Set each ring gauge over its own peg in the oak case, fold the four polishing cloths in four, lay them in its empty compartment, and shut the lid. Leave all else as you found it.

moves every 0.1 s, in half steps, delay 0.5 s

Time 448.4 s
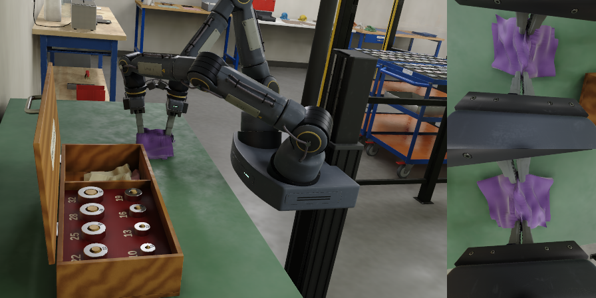C521 R470641622488599498485500599004e515524657 L447641619517599503516500401004e499572570

R502454501501496498500 L502454497500498500500
R503454502501492498500 L503454495502494501500
R502452501500490500500 L503452495502490501500
R501450503500488500500 L505450493500488500500
R501454506500486500500 L503454492500486500500
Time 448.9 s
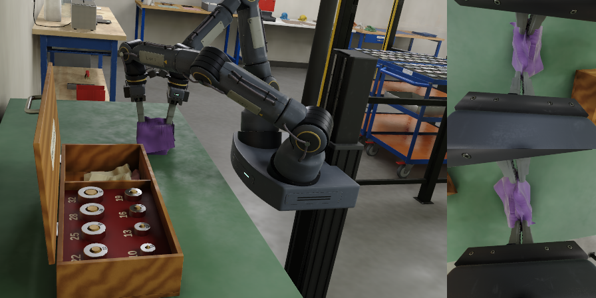C521 R469630622488599498485500599004e521522663 L447630619517599503516500401004e500569571

R502456504502484501500 L503456492500484500500
R503456499502482501500 L507456486500482500500e505486489
R505460493500482500500 L509458480500482500500e505484479
R503462488500480500500 L509462472500480500500
R505466486500478500500 L512466472500478500500
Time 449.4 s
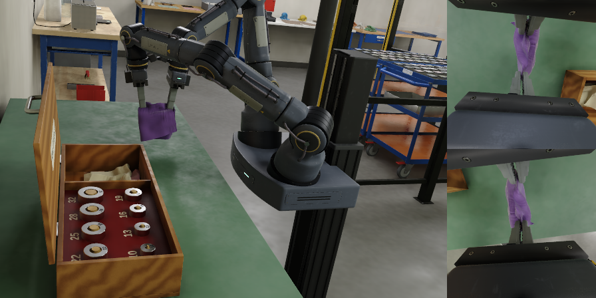C521 R469617623488599497476500597004e527521670 L447617618516599505524500403004e502564571

R506470485500476500500 L513470467500476500500
R505474482500476500500 L515472464499474502500
R506478480500474500500 L517478461499474502500
R506484477500472500500 L518484459500474500500
R505492475500472500500 L519490458500472500500
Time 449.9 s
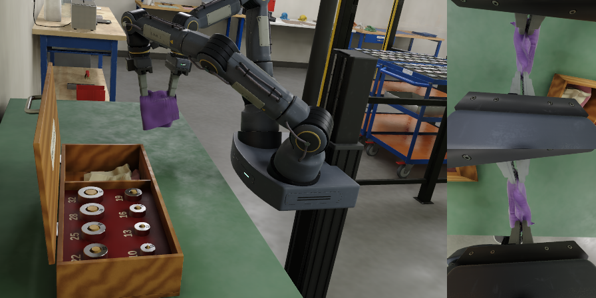C521 R469606622488599495459500591004e531521674 L449606613515599507541500409004e505559567

R505498472499472502500 L520496453500470500500
R507498468499470502500 L521498451500470500500
R507498466500470500500 L522498450500470500500
R500498464500470500500 L519498448500470500500
R494500459500470500500 L514498444500470500500
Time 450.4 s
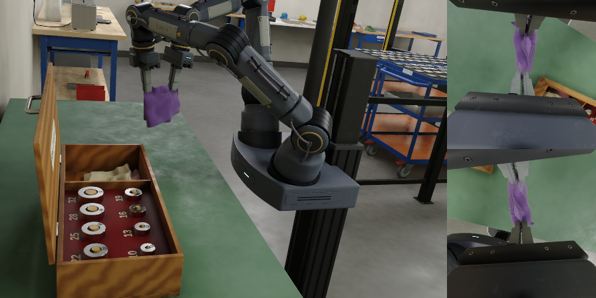C521 R470601617490599492438500578004e531521674 L453601603512599510562500422004e510550555

R487500455499470502500 L508498442498470499500
R483498454499470502500 L503498442500470500500
R478498451501468503500 L500498440501468503500
R477498448501470503500 L499498438501470503500
R474498446499472504500 L494498438499472504500
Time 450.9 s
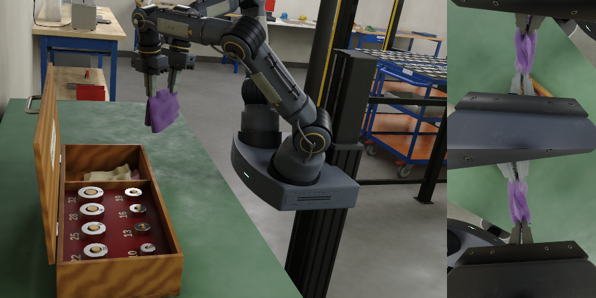C521 R470600608492599489418500557004e528521670 L457601589508599514582501443004e519543542

R469500442501470506500 L491498436501470506500
R468500444502472508500 L490498437501472506500
R463498441500472510500 L485498437500472507500
R462498442500474510500 L483498440499474509500
R462500442499476509500 L480498440499476512500
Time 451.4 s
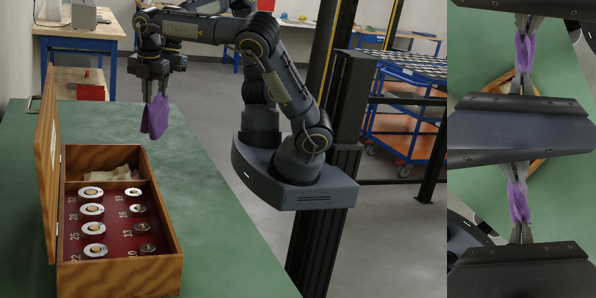C521 R464600594494599487405498531004e519523660 L457601573503599516595502470004e527539533

R460500441498476511500 L477498441499476512500
R458498445499478512500 L478500444499478512500
R458498445499480512500 L475498444499478512500
R460498446498480513500 L474498446498480511500
R460498448497482512500 L473498450498482511500
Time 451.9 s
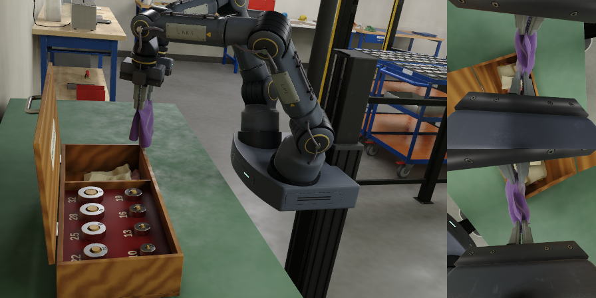C521 R455601579491599487401492507004e509527647 L454601557493599516599508493004e533537527

R461498451497484512500 L474498453497484512500
R462500452497486512500 L473498455497486512500
R464498454497488512500 L473498458497486512500
R467498460498490511500 L474498463498488511500
R469498464496492509500 L478498465496492509500
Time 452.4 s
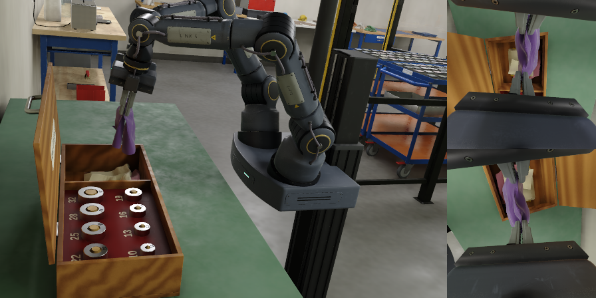C521 R442601561483597483403481484004e501534634 L446601539479597512597519516004e536537523

R473498469496494509500 L477498467496496509500
R476498474496498509500 L478498473497498508500
R480498476497500508500 L481498478498500506500
R484498481498500506500 L484498481498500506500
R485498490498500506500 L483498489498500506500
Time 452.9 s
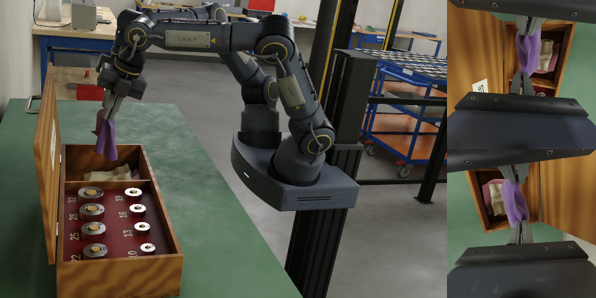C521 R433601549477595479408472474004e495543624 L439601528468595506592529527004e536538521

R488498497498500506500 L486498495498500506500
R493498500
hold
hold
hold
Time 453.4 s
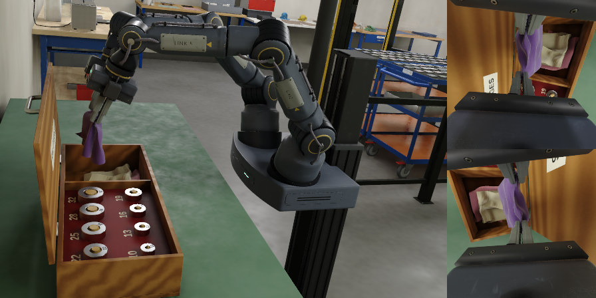C521 R426601541471593476411465473004e493549617 L433601520462592504589536528004e533541520

L501498503
R501498506
R500498507
hold
hold
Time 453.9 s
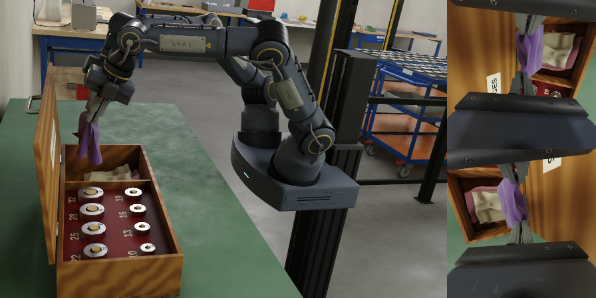C521 R424601541469592475411462473004e493550616 L431601519460591503588538527004e533541520

hold
hold
hold
hold
hold
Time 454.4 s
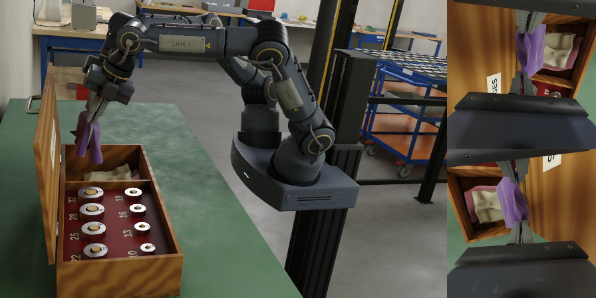C521 R424601541469592475411462473004e493550616 L430601519460591503588538527004e533541520

hold
hold
hold
hold
hold
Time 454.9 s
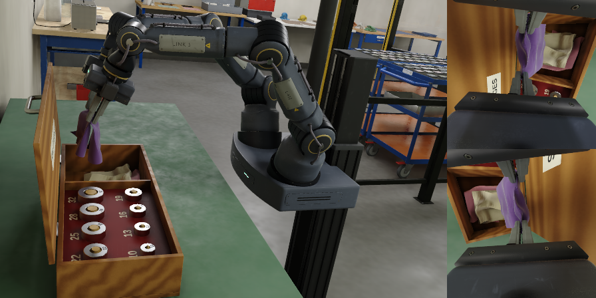C521 R424601541469592475411462473004e493550616 L430601519460591503588538527004e533541520

hold
R503506502 L502504501
R503514502 L502512501
R501520503 L503520502
R501524503 L503524502
R501528503 L501528503
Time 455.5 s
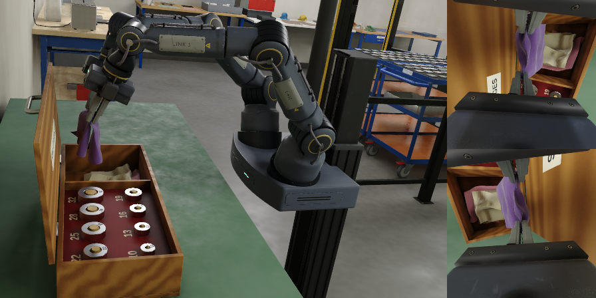C521 R424601541469592475411462473004e493550616 L430601519460591503588538527004e533541520

R498530503499500502500 L499530502499500502500
R494530501498500506500 L493528500498500506500
R491526499498500511500 L491526499496500509500
R487520498497500512500 L488522497497500512500
R484514499495500514500 L483516496495500514500
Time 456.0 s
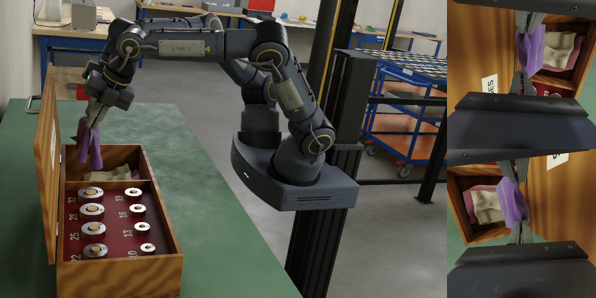C521 R424604541469592475411462473004e492550617 L431604519460592503588538527004e532542519

R482508498494500515500 L482508495494500515500
R481500496496500517500 L481500496496500517500
R481498496496500517500 L483498496496500517500
R483502496494500515500 L483502496495500514500
R487506498495500514500 L485506497495500514500
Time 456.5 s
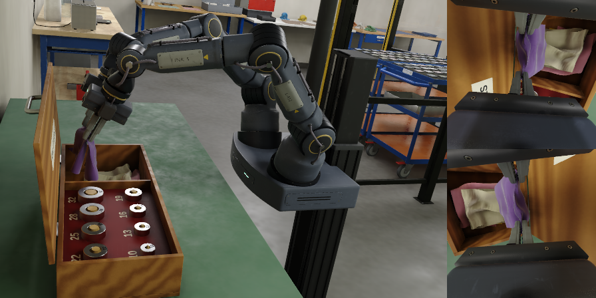C521 R421613540463589473414456473004e492550617 L428613519454589501586544526004e532543518

R489510498496500509500 L488512499495500511500
R493516500498500506500 L493514500497498508500
R496518502499500504500 L497516501
R501520503 L502520501
R503522502 L502522501
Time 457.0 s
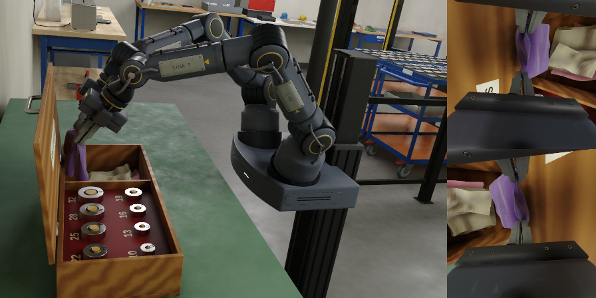C521 R416614539452582470421444475004e493549616 L423614517443582498579556525004e532543518

R501522503 L502520501
R501518503 L503520502
R502516504 L503518502
R503514502 L502512501
R502508501 L502506501
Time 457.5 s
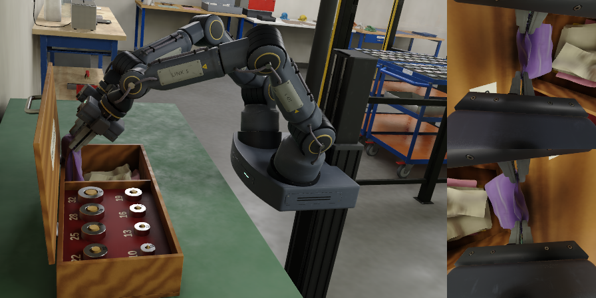C521 R414619538446578468425438477004e494550615 L421619516438578496575562524004e530544518

R501504503 L502502501
L501500503
hold
hold
hold
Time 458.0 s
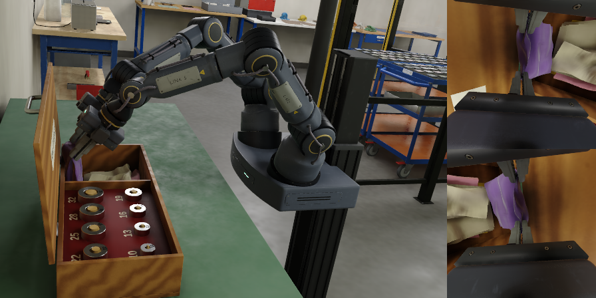C521 R414625538446578468425438477004e493551614 L421625516438578496575562524004e529546518

hold
hold
L502496504
L501496506
hold
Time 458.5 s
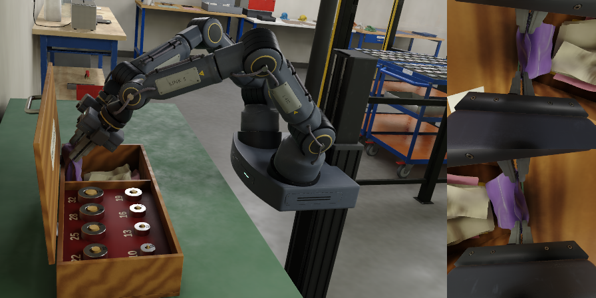C521 R414626538446578468425438477004e493552614 L420626516438578496575561524004e528546518

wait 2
R502504501
R503508502 L503500502
R503512502 L503502502
R505512503 L505502503
R509514504 L508504506
R513514506 L513504506
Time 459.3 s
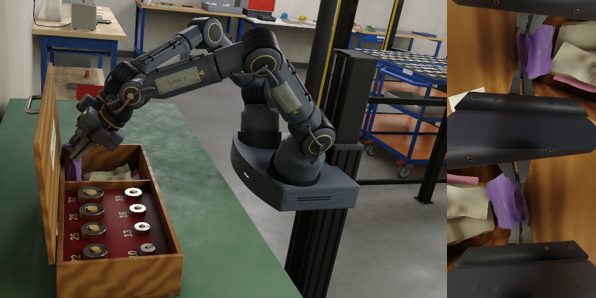C521 R414626538446578468425438477004e493552614 L420625517438578496575562524004e528546518

R515510506 L515502506
R518508505 L517498507
R520504506 L520498509
R523502509 L523498509
R525500510 L525498510
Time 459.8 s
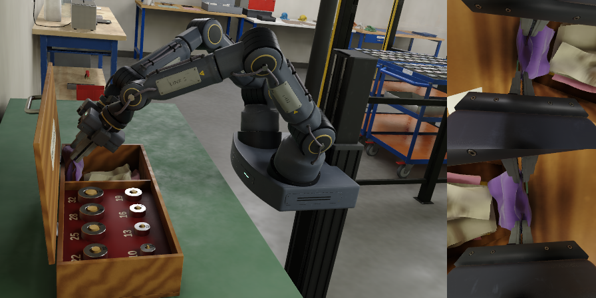C521 R414629538446578468425438477004e493552613 L421626517437578496575562524004e528545518

R525498510499500497500 L525498510501502496500
R525498510502502494500 L526500508502500494500
R528500509503502492500 L528500509502500494500
R529502510503500492500 L528502512502500494500
R529504510503500492500 L529504510503500492500
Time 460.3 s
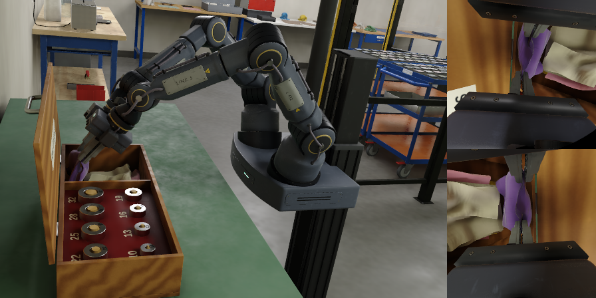C521 R420632540446578468425438477004e496550612 L426627518437578496575562524004e531542519

R529506510501500491500 L529506510502500489500
R528508509502500489500 L528508509502500489500
R525510510505500489500 L526510511502500489500
R526512508505500489500 L526510508502500489500
R525512510502500489500 L524512507503500488500
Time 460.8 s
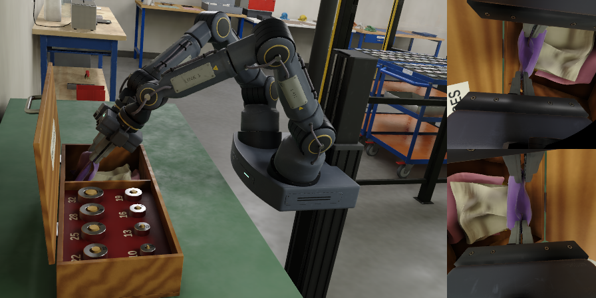C521 R427632542450581469422443476004e498546614 L433627521441581497578558524004e535540519

R522512510502500489500 L523512509505500489500
R520512509502500489500 L520512509504500491500
R520512506503500492500 L520510506501500491500
R515510506503500492500 L515510506502500494500
R514510505503500492500 L513508506502500494500
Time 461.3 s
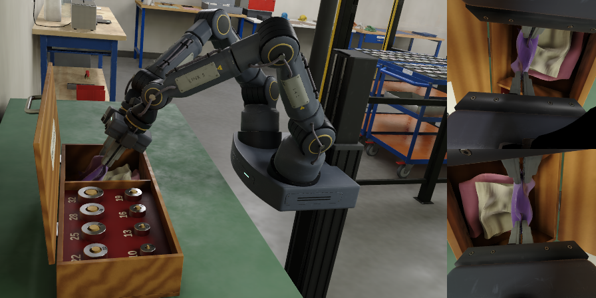C521 R434635544458586472416451474004e498545616 L440630523449586499583549526004e537539519

R508508506502500494500 L509508504502500494500
R507506505 L505506503501500496500
L503504502
R502500501
R501500503
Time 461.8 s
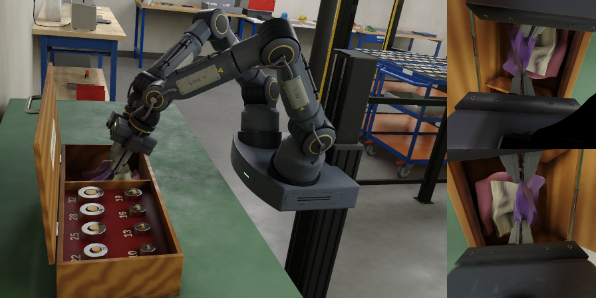C521 R439638545466590474413459473004e496546617 L445634524457590502587541527004e537539518

hold
hold
hold
R503502502501500496500 L503502502501500496500
R505506503502500489500 L505508503503500492500
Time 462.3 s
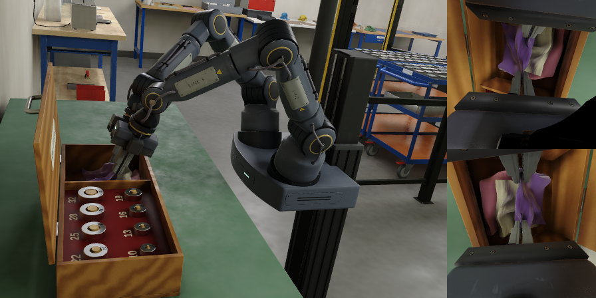C521 R440640546468591475412462473004e495546617 L446636525460592503588538527004e536540517

R505512503505500486500 L505512503503500488500
R507514505505500486500 L508512503505500486500
R508512503503500488500 L508510503503500488500
R505508503502500489507 L505508503502500489510
R503504502 L502504504502500494506
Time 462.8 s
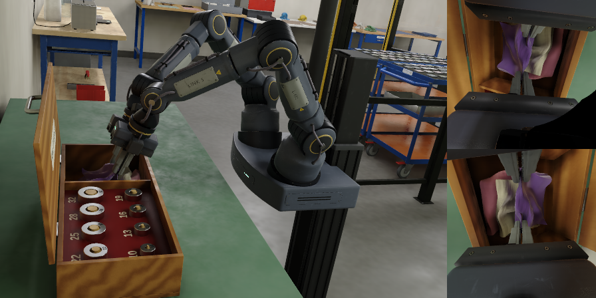C521 R440641546470592476411464473003e495547618 L447636525462592503589536528004e536540517

hold
hold
hold
hold
R502498501500500500510 L502498501500500500511
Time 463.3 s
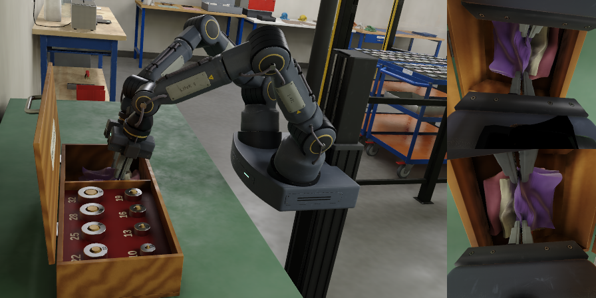C521 R441644546481596479407475472003e490551618 L448640525472596507593525529004e532544516

hold
hold
hold
R502498504 L502498504
R505498503501500496500 L505498503501500496500
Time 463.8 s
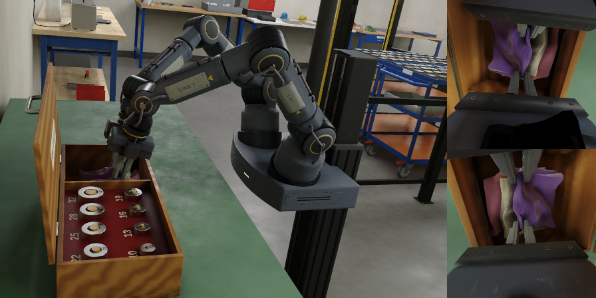C521 R441644546481596479407475472018e490552618 L448640525473596507593524529010e532544516

R508498506501500491500 L509498504503500492500
R513498506503500488500 L513498506503500488500
R517496507506500485500 L515496506503500485500
R518496505506500485500 L517496507504500483500
R517496507504500483500 L517494507506500485500
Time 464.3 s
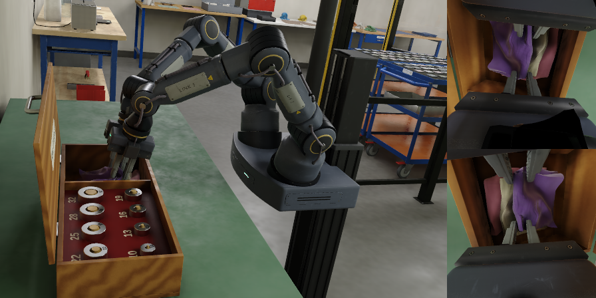C521 R442644546482596479407476472020e490552618 L448640525473596507593524529021e532544516

R515494506503500485500 L514492507505500486500
R511488505502500489500 L511488505502500489500
R508474503 L508476503502500494500
R503462502 L504462501
R502452501 L503452502
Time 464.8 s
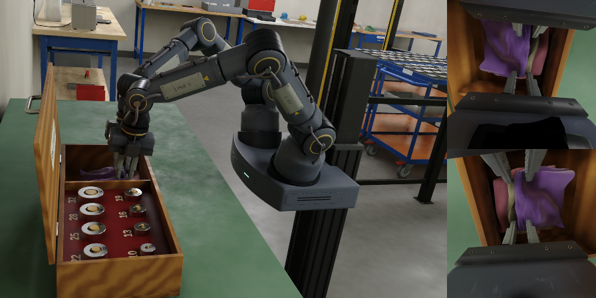C521 R445644547494598483405490471020e488554618 L452639526486598511595510529021e530546516

R502452501 L501450503
R501452503 L501452503
R501460503 L503460502
R501472503 L502472501
R502484501 L501486503
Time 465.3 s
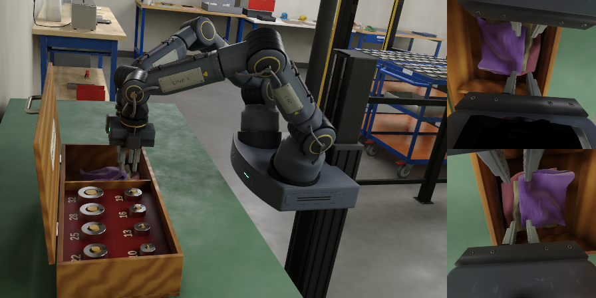C521 R447637548501599484404496471020e487554619 L453633527492599513595504530021e530545516

L501494503
hold
hold
hold
R501490503 L502490501
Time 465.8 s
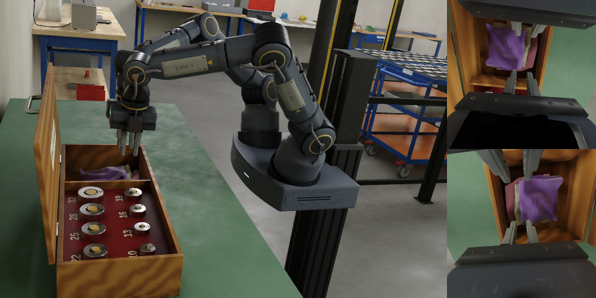C521 R447628548501599485404496471020e489550620 L453623527492599513595504530021e533542518

R501482503 L502480501
R503474502 L502470504
R503470502502500501503 L503466502
R494462501499500504500 L501460496499500502500
R486458503499502509507 L500454490498500503500
R481454504501502513500 L497448486497500505500
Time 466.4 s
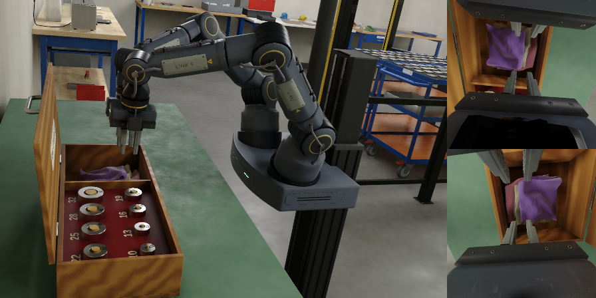C521 R447626548501599484404496471020e490550620 L453621527492599513595504530021e533542518

R475448505500502517506 L495444482494498505500
R472446505499502519500 L496442478493498507500
R465444505500502522507 L495438475494500508503
R463442504499502523500 L495438472494500508500
R460442502498502528506 L493438468493498510504
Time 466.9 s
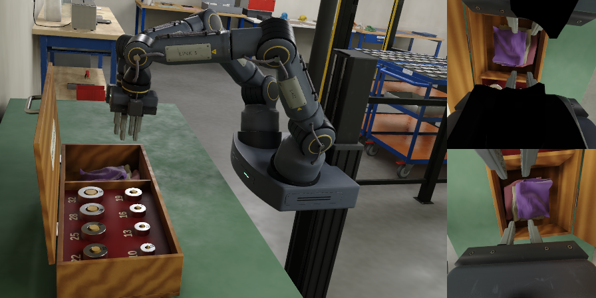C521 R445616548496599485404492472027e492548621 L453611525490599512595506530021e536539519

R456444504499502530500 L494438467490498510500
R454444503499502530506 L494438467490498510500
R454444503497502529500 L492440466492498512500
R454448503497502529504 L492444463492500512500
R454452500496500531500 L492448463490500510500
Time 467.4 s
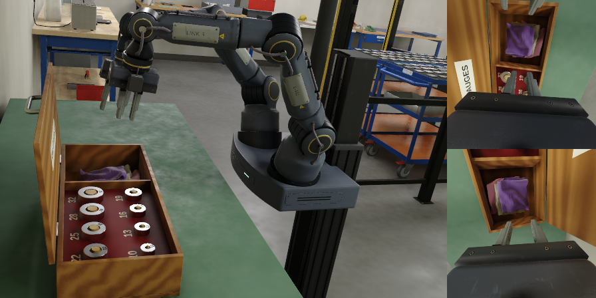C521 R436603548479596484407475473040e496544621 L451596519484598507594513530021e539537520

R453454497496500531503 L492452466490498510503
R458462498495500528500 L493458468492500512500
R462466496494500527500 L493462468492500512504
R465472495493500524500 L495470472492500509500
R468478493494500523500 L495478475493500507500
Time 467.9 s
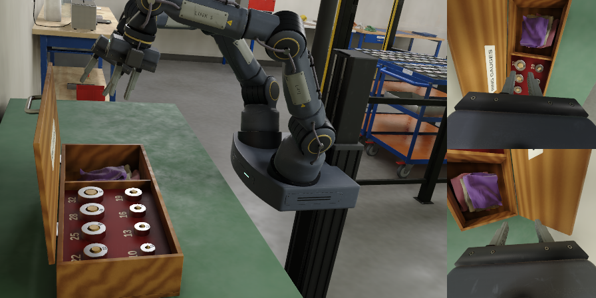C521 R422587548450585483419447476056e500541621 L449578507473596498592527529025e541535521

R472490495494502520500 L496488478495500507500
R477496494493500517500 L497494479495498507500
R483498496495500514500 L499498484495498507500
R488498499498500511500 L500498490497500505500
R494498501
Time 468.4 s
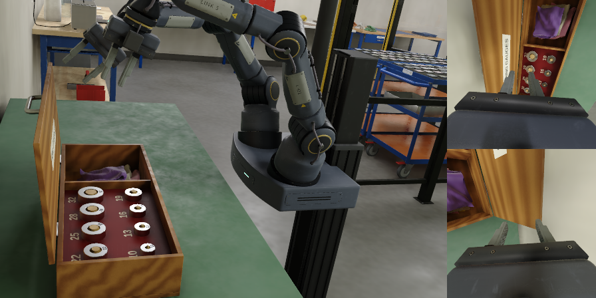C521 R411578547431569478435427479059e502540620 L447568498464593491589537527029e541535521

R499498502 L499498502
R501498503499500502500
hold
R502498504
L503498502
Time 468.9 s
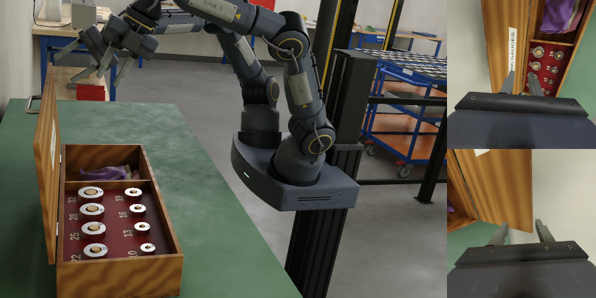C521 R405577545422558476445419482059e503540618 L445567493460591488587542527029e542535520

hold
R499502502
R493506500
R484510499
R481512496
R479516495
R476518496 L502498504
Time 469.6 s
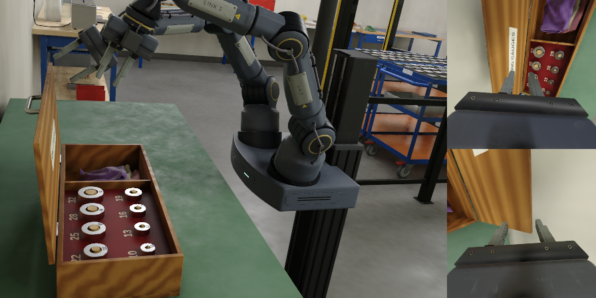C521 R405577545422557476445418483059e503540618 L445567493460591488587542526029e542535520

R478514497
R483510496
R491508499
hold
R501498503
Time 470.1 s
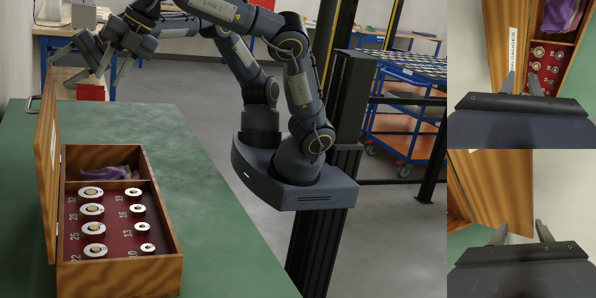C521 R401580543422557476445418483059e499544616 L445567493460591488587542527029e542535520

hold
hold
R507498505500500500493
R513496506500500500489
R517494507
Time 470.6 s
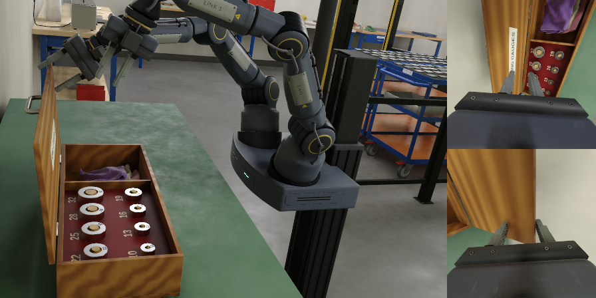C521 R396583542422557476445418483059e496548613 L445567493460591488587542526029e542535520

R519494508500500500487
R520500509
R520504509500500500494
R525502510
R528504512501500498495
R531504511
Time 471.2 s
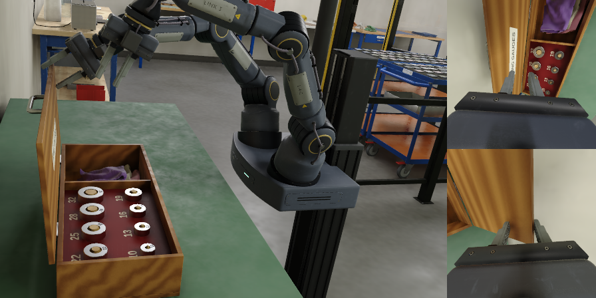C521 R398582542422557476446418483049e498546614 L445567493460591488587542526029e542535520

R531506511500502500493
R531506511
R530508513500500500495
R533510513
R531510511500500500496
